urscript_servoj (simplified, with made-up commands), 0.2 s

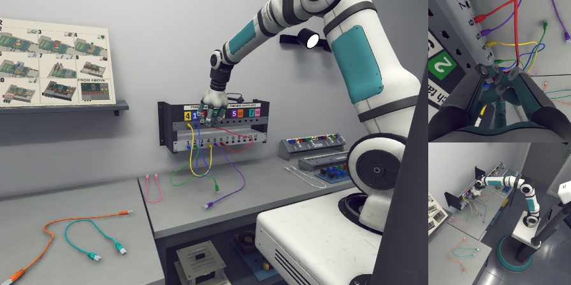R joints -7 21 90 0 51 -99, 687 82 1131, 30 4 -95, -28 96 -5, 7, tips 0 -2 140, -14 5 114, 5 13 139, -9 17 142, 21 7 89. Torso joints 703. Base. Camera -144 447 1308, 87 -40 -27, -41 -91 2
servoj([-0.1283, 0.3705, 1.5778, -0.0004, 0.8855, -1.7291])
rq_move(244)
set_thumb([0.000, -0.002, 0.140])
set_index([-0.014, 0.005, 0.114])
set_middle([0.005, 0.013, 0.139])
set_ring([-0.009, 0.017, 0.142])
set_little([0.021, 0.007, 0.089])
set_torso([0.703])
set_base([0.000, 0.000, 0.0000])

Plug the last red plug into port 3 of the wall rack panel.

servoj([-0.1274, 0.4159, 1.5285, -0.0007, 0.8871, -1.7573])
rq_move(255)
set_thumb([0.000, 0.015, 0.127])
set_index([-0.019, 0.006, 0.107])
set_middle([0.001, 0.000, 0.130])
set_ring([-0.006, 0.004, 0.135])
set_little([0.020, 0.007, 0.094])
